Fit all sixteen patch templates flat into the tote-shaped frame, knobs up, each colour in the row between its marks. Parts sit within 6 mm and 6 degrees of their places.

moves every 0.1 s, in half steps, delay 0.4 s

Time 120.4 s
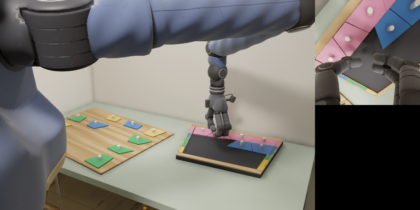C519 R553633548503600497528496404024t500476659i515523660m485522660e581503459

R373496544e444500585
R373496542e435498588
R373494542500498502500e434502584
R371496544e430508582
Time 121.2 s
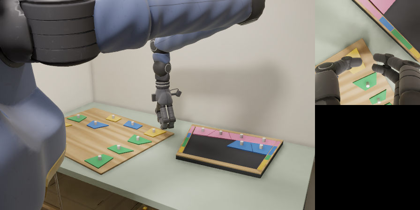C519 R499633567503600496531495405024t500476659i515523660m485522660e556502497

R373498544500498500500e402512573
R375498542e403508565
R378496540e402512559
R388498535500498500500e407514551
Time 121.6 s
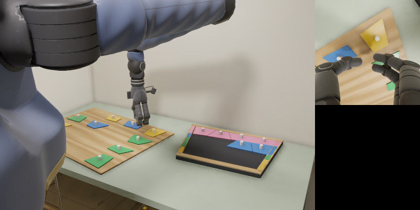C519 R472633577503600496533496406024t500476659i515523660m485522660e537504513

R396494534
R409498529502498500500
R423498525502498500500e429496529
R442498518e438478522
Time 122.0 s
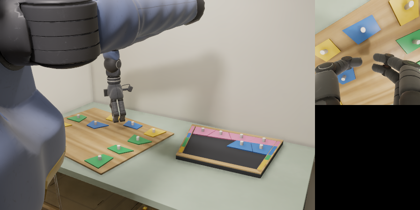C519 R445633587503600496534495406024t500476659i515523660m485522660e516505527

R456502514e448488517
R473508507
R486510503
R494514499
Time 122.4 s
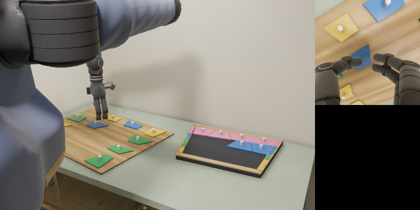C519 R427633593503600495535495407024t500476659i515523660m485522660e499503533

R496514500
R496510500
R496506498
hold
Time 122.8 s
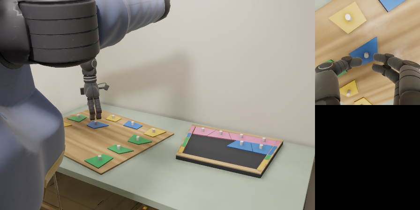C519 R422636595503600496535495407024t500476659i515523660m485522660e495504535

hold
hold
hold
hold
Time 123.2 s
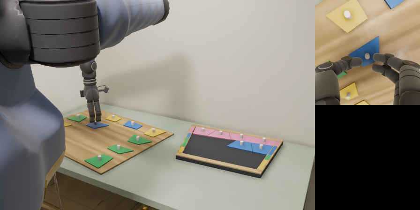C519 R422638595503600496535495407024t500476659i515523660m485522660e494506535

R498506498t500505500i500495500m500495500
R498516498500498500500
R498522500t500505500i500495500m500495500
R498520500t500503500i500495500m500495500
R498512498t500503500i500495500m500495500
Rt500503500i500495500m500495500
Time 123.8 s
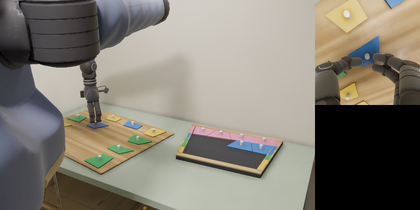C519 R422640595503600496535495407020t500478659i515521660m485521660e494507535

Rt500503500i500499500m500495500
Rt500503500i500501500m500495500
Rt500499500m500495500
Rt500499500i500499500m500500499
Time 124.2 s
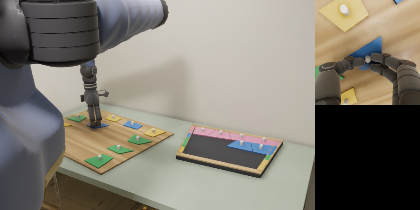C519 R422643595503600496536495407010t500482658i515515660m485515660e494509535

Rt500501499i500496499m500500499
Rt500504498i500495498m500499498
R498496500t500505497i500494497m500497498
R500484498t500505498
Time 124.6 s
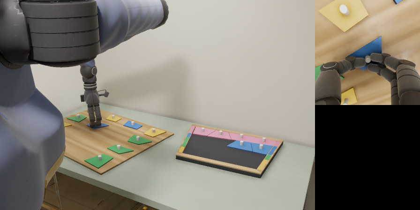C519 R422643595503600496536495407006t500484658i515516660m485509660e494509535

R502468496t500505498
R517454492m500498500
R536450483500498500500i500494498
R567462472t500505498i500493497
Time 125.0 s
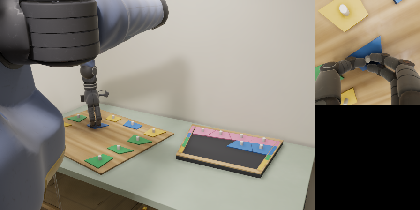C519 R422643595503600496536495407004t500485657i515514660m485508658e494508535

R596480465500496500500e584480466
R617492457498496500500e599484455
R625496454498494500500e601490450
R629498452498494500500e604490442
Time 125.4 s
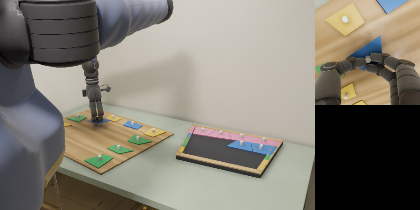C519 R428634593503600496537496407002t500486658i515515660m485506658e504502531

R629496452500496500500e596490439
R629498450498496498500
R629496452498494500500
R629498450498494500500
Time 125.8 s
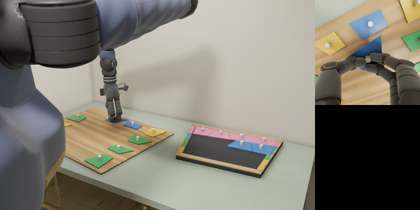C519 R454633584503600496540496409002t500486658i515515661m485506658e527498520

R631498450500496498500e584498424
R629496452500496498500e578494421
R629496452500494500500e574496417
R629498450498494500500e568502418
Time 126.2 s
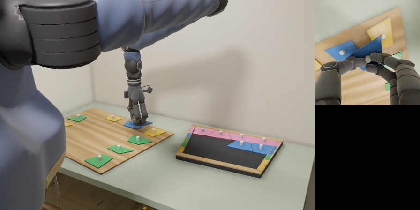C519 R483633574503600496544495410002t500486658i515515661m485506658e548497504

R631494452498496498500e564502416
R627496452500496498500e565524410
R623498452500494498500e561536409
R617498455e548524420
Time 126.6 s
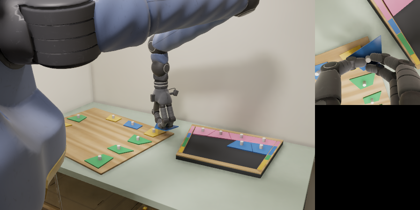C519 R511633563503600497547496412002t500486658i515515661m485506658e565495485

R606498460498496498500e534512437
R592496467500496498500e525504448
R573496471
R556498477500498498500
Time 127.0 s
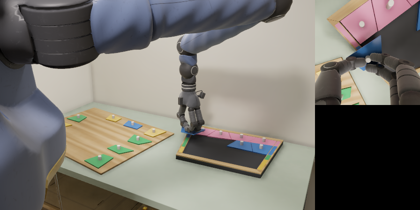C519 R539633553503600497551496414002t500486658i515515661m485506658e578500465

R542502484
R525508490
R513510493
R505512494
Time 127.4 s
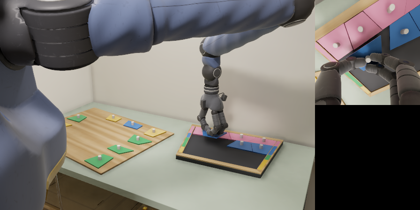C519 R558633546503600497553496415002t500486658i515515661m485506658e583500454

R500512496
R498508498
R498502500
Re500512502
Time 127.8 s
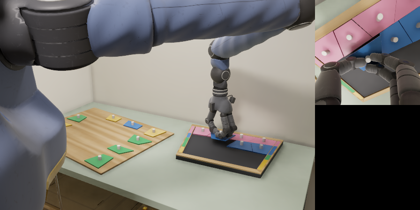C519 R564636545504600497553495415002t500486658i515515661m485506658e584502453

R496498498
hold
hold
hold
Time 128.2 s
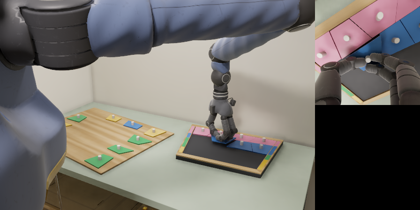C519 R564638545504600497553495415002t500486658i515515661m485506658e584503453

R498500498500498500500
R496506498502498500500
R496508498502498500500
R498508498
R502504498
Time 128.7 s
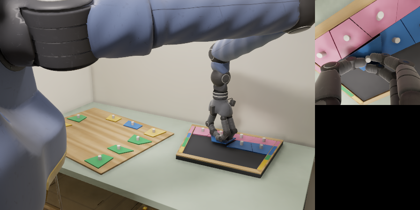C519 R564638545504600497553495415002t500486658i515515661m485506658e584504453

R506502499
R506502501
R502502500
hold
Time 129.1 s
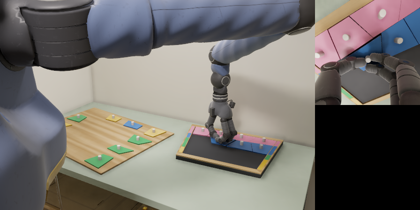C519 R564641544504600497554496416002t500486658i515515661m485506658e584505453

hold
hold
Rt500503499i500496499
R500500498t500500501i500499500
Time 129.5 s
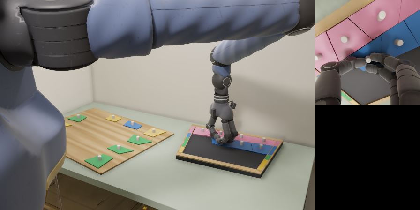C519 R565641545504600498554496416002t500486658i515515660m485506658e584505453

R500498498t500498500i500501500m500502500
Rt500497500i500503500m500503500
R498496498t500495500i500504500m500505500
R498492498t500491502i500509500m500512501
R496484498t500489502i500508500m500513502
R492474499t500494501i500504500m500511502
R481464506t500499499
R464460515
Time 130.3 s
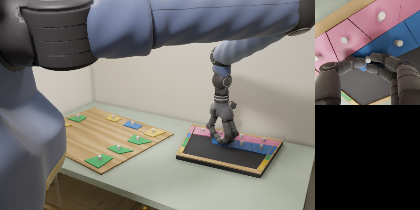C519 R565641545504600498554496416008t500482658i515518661m485509658e584505453

R439470530
R414484542498498500500e469492569
R395492548m500501500e460490583
R386496553500498500500e453494588
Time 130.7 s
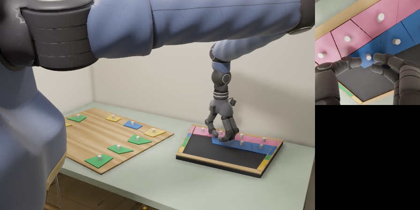C519 R563636546504600498554496416024t500475659i515523660m485521660e584503453

R384496555i500499500e451504586
R386494555e447504585
R384498553500498502500e439502589
R384496555
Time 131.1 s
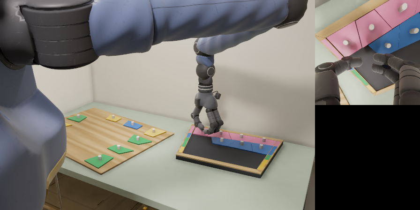C519 R544633555504600497555495417024t500476658i515523660m485522660e576501469

R384496555500498500500
R384496555500498500500
R384496555502498500500
R388496553502498500500e427506571
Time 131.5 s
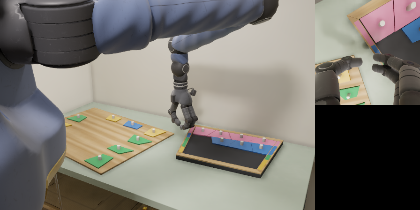C519 R519633568504600497556495417024t500476658i515522660m485522660e563500488

R395496550e425504567
R405496543500498500500e426510561
R418498536e435508550
R431496531e444508541
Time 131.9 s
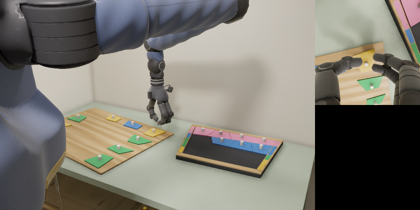C519 R491633582504600497557495418024t500476658i515522660m485522660e547501505

R447498525502498500500
R462502518
R473510509
R485512505
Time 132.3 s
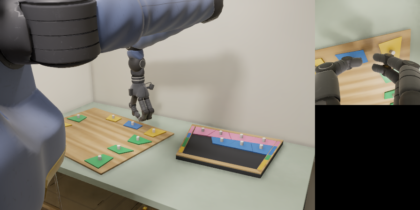C519 R475633590504600496558495419024t500476658i515522660m485522660e532502517

R492514501
R496512500
R498508498
R498504498
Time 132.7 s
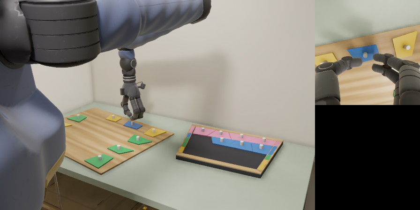C519 R468635593504600497558495419024t500476658i515522660m485522660e527504520

hold
hold
hold
hold
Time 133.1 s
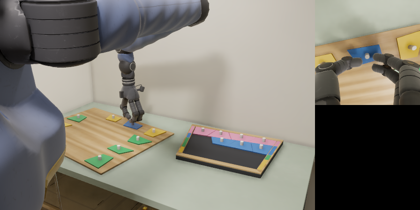C519 R467638594504600497559495419024t500476658i515522660m485522660e527506521

R498498498
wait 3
R496506498t500505501i500495500m500495501
R496516498
R496522498i500495499m500495500
R498520500t500503500i500495500m500494500
R498512500t500503500i500495500m500494500
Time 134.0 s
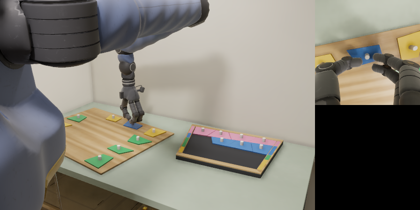C519 R467639594504600497558495419024t500476658i515522660m485522660e527506521

Rt500503500i500495500m500495500
R500500496t500503500i500500499m500494499
Rt500503500i500501499m500494499
Rt500504500m500495500
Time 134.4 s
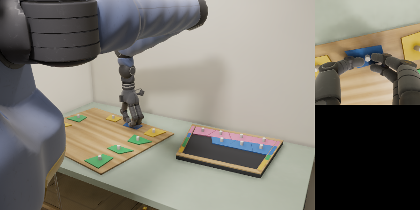C519 R467643594504600497558495419012t500482658i515516660m485516660e526509521

Rt500500499i500497499m500500499
Rt500501499i500494498m500500499
Rt500502498i500492497m500499498
R498496498
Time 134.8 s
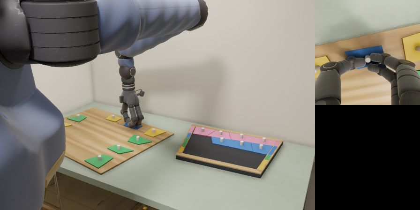C519 R467644594504600497558496419004t500485658i515516660m485509660e526509521

R498482498t500504498i500493498m500497499
R502468496500504500500
R513454493500514500500t500505498
R526450484502528500500m500499500
R547462472502552500500
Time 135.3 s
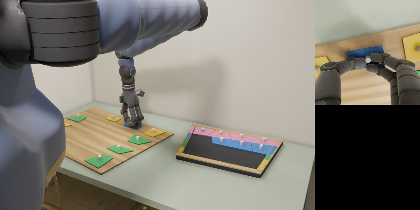C519 R467643594504600497558495419003t500485658i515515660m485507658e526509521

R568478464502572500500t500506497i500492497m500499500e563506456
R582492460502586500500e571514447
R589496456504594500500e576522437
R591498453504598502500e581526428
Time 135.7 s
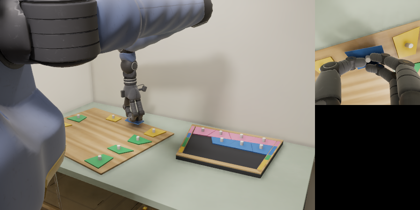C519 R473634591503600498539497408002t500486658i515514661m485505658e535505515

R591498453502600502500e575526429
R593496455502600502500
R593498453500598502500e561496432
R593496453500598502500e555486433
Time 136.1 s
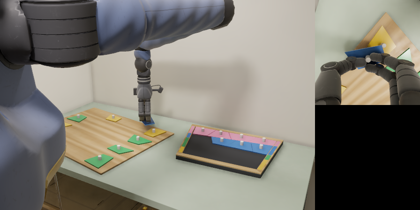C519 R490633583502600499481499402001t500486658i515514661m485505658e552509501

R589496454500598502500e555508429
R591498453500598502500e554520425
R591498455500596502500e549516428
R582496460498590504500e538514435
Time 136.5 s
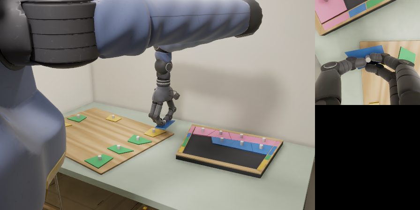C519 R510633573499600500419499441001t500486658i515514661m485505658e566509485

R574496461498582504500e534516441
R564496466498568502500e527512450
R553496473500558500500e520510456
R540498480500546500500e515510471
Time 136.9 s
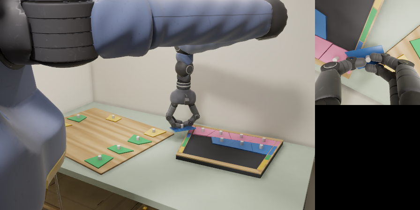C519 R530633564497600501401497510001t500486658i515514661m485505658e577512469

R530502483498534500500e510506479
R517510488498520500500e507508493
R511510495500512500500e504508496
R502510498
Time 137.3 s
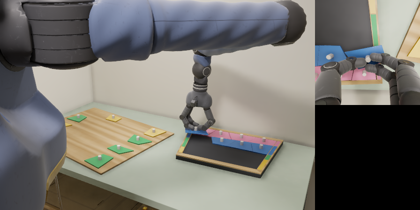C519 R544633557496600502418496556001t500486658i515514661m485505658e582513458

R498514496
R498510496
R498506498
hold
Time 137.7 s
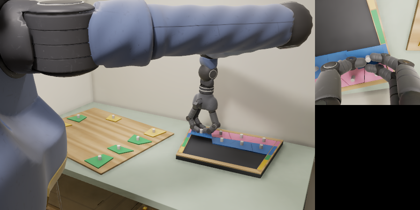C519 R548636556496600502427496568001t500486658i515514661m485505658e582514457

R498498498
hold
hold
hold
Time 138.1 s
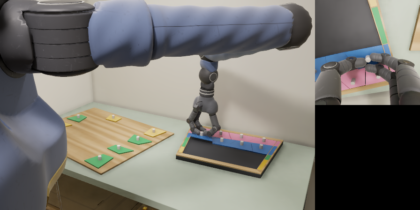C519 R548639555496600501427496568001t500486658i515514661m485505658e582515457

R496498500
R496502500498500500500
R498506500
R498506498
R498504500
R500502502
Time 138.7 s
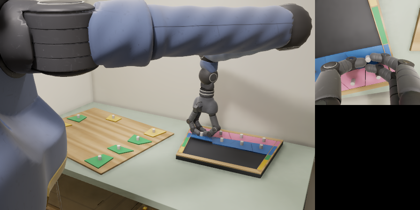C519 R547639555496600501427496568001t500486658i515514661m485505658e582516458

R500502502
R498502502
R498500500
hold
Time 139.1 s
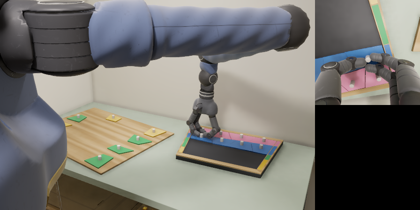C519 R548641556496600500427497568001t500486658i515514661m485505658e582516459

hold
Rt500504498i500493497
Rt500501499i500498499
R498496498t500499500i500501500m500501500
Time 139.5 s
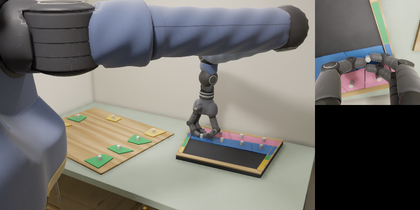C519 R548641556496600500426497568002t500485658i515515661m485505658e581516459

Rt500498500i500502500m500502500
R498494498t500496500i500504500m500504500
R498492498t500495500i500505500m500505500
R496484498t500492500i500509499m500515501
R492476497i500505499m500514502
R478466494500502500500
R459462488500506500500t500499500
R428470481500512500500m500502501
R398484472500514500500e494496516
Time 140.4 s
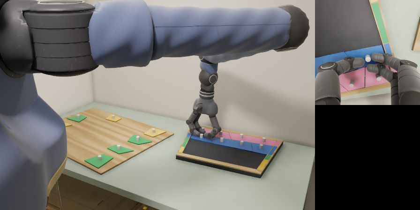C519 R548639556496600501427496568017t500478658i515522660m485514658e582516458

R377494466500518500500e490498525
R367494463500520500500m500501500
R365498461500520500500
R363498463500520502500
